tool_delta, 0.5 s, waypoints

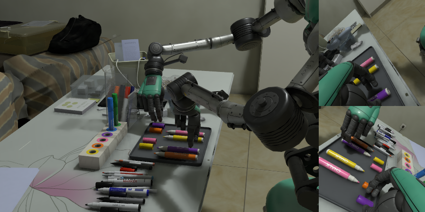R -2 517 1302, 14 99 -4, -26 0 -97, 23, tips 15 28 125, 24 66 125, 6 66 125, -10 40 66, -22 39 59. L 94 517 1111, 0 100 0, -21 0 -98, 24, tips 15 -28 124, 24 -66 126, 7 -66 125, -10 -41 66, -21 -39 60. Base. Camera 1016, 0 35 94, 100 0 0

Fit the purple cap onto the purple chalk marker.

R496499526500500501488t500506499i499496500m500496500r500500499l501500500 L500499527500501500487t501490498i499507498m500506498r500500497l500499498 B500500500
